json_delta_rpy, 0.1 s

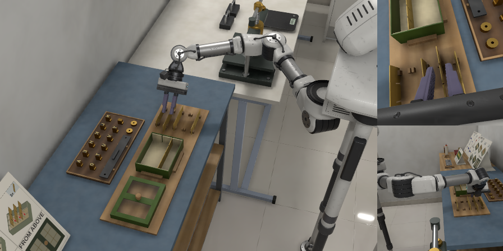R 802 24 70, -5 64 -77, 100 8 1, 20. Camera 212 1261 1314, 27 -67 -70, -93 -38 0

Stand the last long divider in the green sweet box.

{"arm": {"position": {"x": -0.2, "y": 0.4, "z": -2.5}}}
